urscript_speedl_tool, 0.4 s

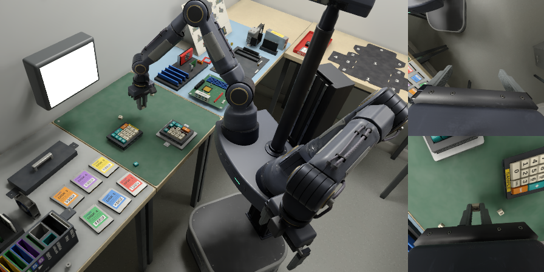R -171 981 1122, 0 100 0, -70 0 -72, 17. L 255 696 353, 0 100 0, 43 0 -91, 110. Base. Camera 1054, 8 71 70, 99 -11 0

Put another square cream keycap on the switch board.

speedl(in_tool([0.236, -0.090, 0.002, -0.01, 0.00, 1.94]), a=5) # right
rq_move(227) # right
speedl(in_tool([0.000, 0.001, 0.000, 0.00, 0.00, 0.00]), a=5) # left
rq_move(0) # left
set_base([0.000, 0.000, 0.000])
